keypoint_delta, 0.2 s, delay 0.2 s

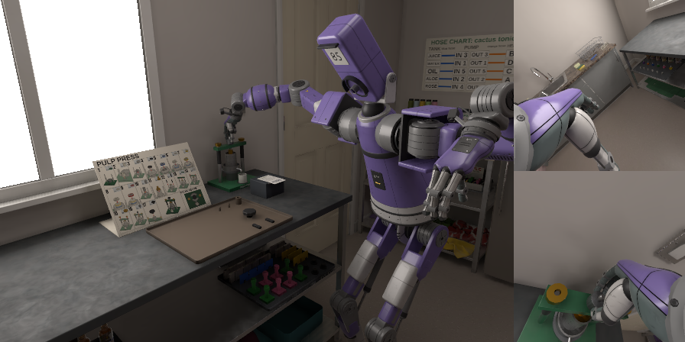R -146 384 1814, 0 100 -1, -38 1 92, 24, tips 13 28 124, 23 68 125, 6 66 124, -10 41 58. L 371 289 686, 0 100 0, 84 0 55, 96, tips 15 12 123, 21 -106 124, 4 -106 125, -13 -107 122. Base. Camera 611, -1 29 96, 100 3 0

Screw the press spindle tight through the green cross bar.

R498499500477500494524499509t501498500i500502500m500501500r500499501 L499500500501500500501500500 B500500500
